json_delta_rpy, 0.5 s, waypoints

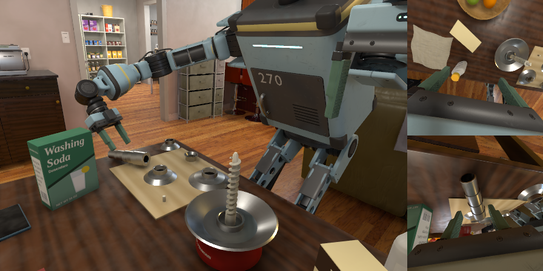R 545 -318 69, -27 57 -77, -90 -44 -1, 58. L 463 386 327, 0 0 -100, 0 -100 0, 110. Camera 798 474 407, -57 -74 -36, -79 61 3

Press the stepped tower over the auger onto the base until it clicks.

{"right": {"position": {"x": -4.4, "y": 5.2, "z": -41.7}, "rotation": {"roll": -0.2, "pitch": -0.1, "yaw": -0.1}}, "left": {"position": {"x": 0.0, "y": 0.1, "z": 0.0}}}
